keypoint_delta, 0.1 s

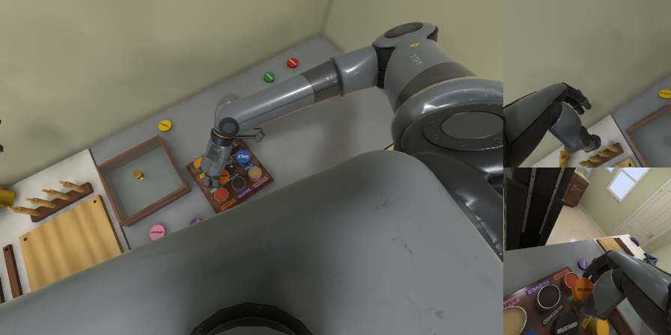R -94 624 216, -2 100 -1, -51 -2 -86, 44, tips 17 15 123, 26 75 125, 6 76 125, -14 43 56. L -533 380 222, 1 100 1, 56 1 -83, 53, tips 17 -12 124, 27 -81 125, 6 -81 125, -13 -41 66. Base. Head -23 69. Camera 749, 0 93 36, 100 0 0

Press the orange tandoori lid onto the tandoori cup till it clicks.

R498504471488500491516501509t501514498i500493499m500493498r500500500 L500500500498500503503500496t500500500i500500500m500501500r500500500 B500500500
